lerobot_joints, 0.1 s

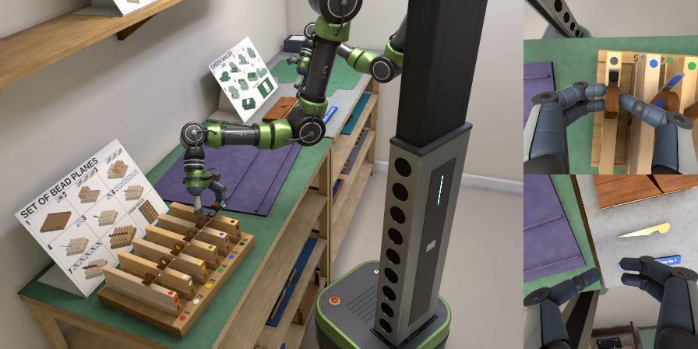R joints -11 17 91 43 -107 87, 554 -54 173, 11 5 -99, 41 -91 0, 24, tips 0 -21 129, 12 20 130, -12 20 130. L joints 66 8 93 -42 -89 -146, 146 632 129, -37 -22 -90, -41 91 -5, 12, tips 0 16 129, 12 -13 130, -12 -13 130. Torso joints 830. Base. Camera -836 1117 972, 69 -46 -55, -59 -80 -8
{"right_j1.pos": -10.7, "right_j2.pos": 17.0, "right_j3.pos": 91.2, "right_j4.pos": 42.5, "right_j5.pos": -106.7, "right_j6.pos": 87.5, "right_grip.pos": 19, "right_thumb_x.pos": 0.0, "right_thumb_y.pos": -21.4, "right_thumb_z.pos": 129.2, "right_index_x.pos": 11.5, "right_index_y.pos": 19.7, "right_index_z.pos": 130.3, "right_middle_x.pos": -11.5, "right_middle_y.pos": 20.3, "right_middle_z.pos": 130.2, "left_j1.pos": 66.2, "left_j2.pos": 7.9, "left_j3.pos": 93.3, "left_j4.pos": -41.9, "left_j5.pos": -89.1, "left_j6.pos": -145.7, "left_grip.pos": 10, "left_thumb_x.pos": 0.0, "left_thumb_y.pos": 16.4, "left_thumb_z.pos": 129.1, "left_index_x.pos": 11.5, "left_index_y.pos": -13.1, "left_index_z.pos": 129.9, "left_middle_x.pos": -11.5, "left_middle_y.pos": -12.5, "left_middle_z.pos": 129.9, "t1.pos": 830.0, "forward.pos": 0.0, "left.pos": 0.0, "turn_left.pos": 0.0}

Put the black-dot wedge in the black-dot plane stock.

{"right_j1.pos": -10.7, "right_j2.pos": 17.1, "right_j3.pos": 91.2, "right_j4.pos": 42.5, "right_j5.pos": -106.7, "right_j6.pos": 87.5, "right_grip.pos": 19, "right_thumb_x.pos": 0.0, "right_thumb_y.pos": -21.5, "right_thumb_z.pos": 129.3, "right_index_x.pos": 11.5, "right_index_y.pos": 19.7, "right_index_z.pos": 129.6, "right_middle_x.pos": -11.5, "right_middle_y.pos": 19.6, "right_middle_z.pos": 130.1, "left_j1.pos": 66.2, "left_j2.pos": 7.8, "left_j3.pos": 93.1, "left_j4.pos": -41.9, "left_j5.pos": -89.3, "left_j6.pos": -145.4, "left_grip.pos": 14, "left_thumb_x.pos": 0.0, "left_thumb_y.pos": 19.4, "left_thumb_z.pos": 128.9, "left_index_x.pos": 11.5, "left_index_y.pos": -15.4, "left_index_z.pos": 129.9, "left_middle_x.pos": -11.5, "left_middle_y.pos": -14.9, "left_middle_z.pos": 129.8, "t1.pos": 830.0, "forward.pos": -0.2, "left.pos": 0.0, "turn_left.pos": 0.0}
